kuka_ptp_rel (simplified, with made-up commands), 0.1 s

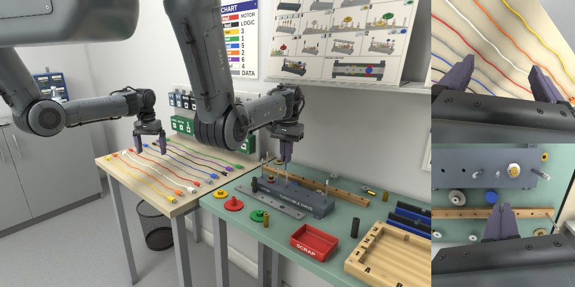R joints 8 3 22 85 -5 -94 4, 454 -407 885, 0 0 -100, 38 93 0, 5. L joints 11 -4 -17 80 2 -92 16, 481 108 876, 0 0 -100, 0 100 0, 94. Torso joints 588. Base. Camera -409 -407 1261, 90 25 -35, 25 -97 -5

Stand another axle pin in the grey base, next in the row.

R: PTP_REL {A1 -2.33, A2 -1.12, A3 2.50, A4 3.27, A5 -0.65, A6 -0.67, A7 -1.81}
R: GRIP(0.0)
